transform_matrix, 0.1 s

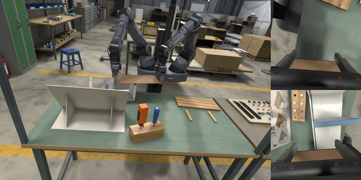R 428 -429 184, 0 1 -100, -98 -20 -1, 104. L 362 -96 182, -1 0 -100, 98 20 -1, 104. Base. Camera 1437 -361 682, -87 8 -49, 3 99 11
right matrix: 0.196 -0.981 0.003 0.428 -0.980 -0.196 0.012 -0.429 -0.011 -0.005 -1.000 0.184; gripper: 0.104
left matrix: -0.197 0.980 -0.005 0.362 0.980 0.197 0.001 -0.096 0.002 -0.005 -1.000 0.182; gripper: 0.104
base: 0.000 0.000 0.000

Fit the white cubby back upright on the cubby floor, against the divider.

right matrix: 0.195 -0.981 -0.005 0.427 -0.980 -0.195 0.027 -0.421 -0.027 -0.001 -1.000 0.184
left matrix: -0.196 0.981 0.005 0.363 0.980 0.196 -0.019 -0.102 -0.019 0.001 -1.000 0.185
base: -0.001 -0.002 0.000
